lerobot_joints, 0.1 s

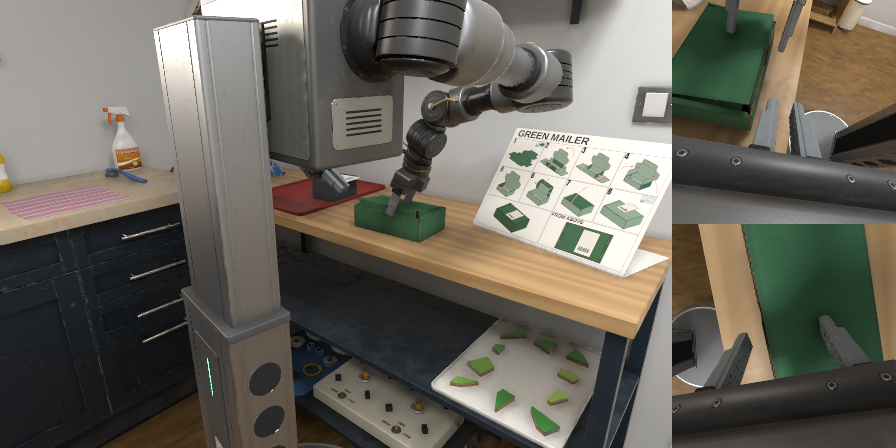R joints 79 0 -104 95 -50 -16 -105, 429 121 87, 4 44 -90, 97 20 14, 76. L joints 74 78 -120 127 -12 11 -135, 341 259 127, 17 -80 -57, -98 -21 0, 15. Torso joints 853. Base. Camera -388 -677 429, 57 75 -33, 79 -61 -3
{"right_j1.pos": 79.2, "right_j2.pos": 0.1, "right_j3.pos": -104.4, "right_j4.pos": 95.5, "right_j5.pos": -49.8, "right_j6.pos": -15.5, "right_j7.pos": -104.8, "right_grip.pos": 69, "left_j1.pos": 74.5, "left_j2.pos": 78.3, "left_j3.pos": -119.5, "left_j4.pos": 126.6, "left_j5.pos": -12.1, "left_j6.pos": 10.6, "left_j7.pos": -134.7, "left_grip.pos": 13, "t1.pos": 853.0, "forward.pos": 0.0, "left.pos": 0.0, "turn_left.pos": 0.0}

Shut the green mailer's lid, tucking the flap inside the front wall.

{"right_j1.pos": 77.6, "right_j2.pos": 0.0, "right_j3.pos": -105.4, "right_j4.pos": 94.9, "right_j5.pos": -48.7, "right_j6.pos": -16.5, "right_j7.pos": -105.9, "right_grip.pos": 69, "left_j1.pos": 74.4, "left_j2.pos": 78.4, "left_j3.pos": -119.5, "left_j4.pos": 126.5, "left_j5.pos": -12.1, "left_j6.pos": 10.7, "left_j7.pos": -134.8, "left_grip.pos": 13, "t1.pos": 852.9, "forward.pos": 0.0, "left.pos": 0.0, "turn_left.pos": 0.0}
